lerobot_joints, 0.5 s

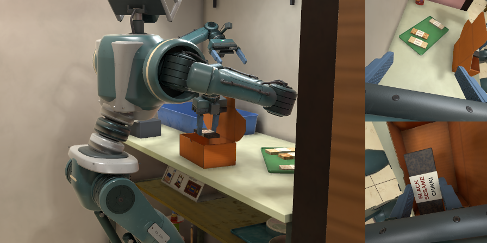R joints 73 21 -81 126 74 -90 18, 291 16 855, 2 21 -98, 100 -9 0, 44. L joints 88 40 -53 40 118 -107 -76, 577 296 1068, 0 -82 -58, -100 0 0, 110. Torso joints 315. Base. Camera -660 -1556 1231, 47 86 -18, 88 -48 0
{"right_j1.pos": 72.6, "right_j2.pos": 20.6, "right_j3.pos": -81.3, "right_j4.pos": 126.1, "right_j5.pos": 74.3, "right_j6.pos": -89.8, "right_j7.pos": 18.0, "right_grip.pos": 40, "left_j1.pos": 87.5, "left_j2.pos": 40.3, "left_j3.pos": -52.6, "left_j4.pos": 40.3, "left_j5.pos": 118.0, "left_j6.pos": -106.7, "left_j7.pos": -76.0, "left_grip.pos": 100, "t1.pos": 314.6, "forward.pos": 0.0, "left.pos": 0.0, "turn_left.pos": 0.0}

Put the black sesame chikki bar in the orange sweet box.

{"right_j1.pos": 67.2, "right_j2.pos": 17.0, "right_j3.pos": -87.7, "right_j4.pos": 118.3, "right_j5.pos": 65.4, "right_j6.pos": -84.3, "right_j7.pos": 15.0, "right_grip.pos": 33, "left_j1.pos": 87.5, "left_j2.pos": 40.3, "left_j3.pos": -52.6, "left_j4.pos": 40.3, "left_j5.pos": 118.0, "left_j6.pos": -106.7, "left_j7.pos": -75.9, "left_grip.pos": 100, "t1.pos": 314.7, "forward.pos": -0.1, "left.pos": 0.0, "turn_left.pos": 0.0}
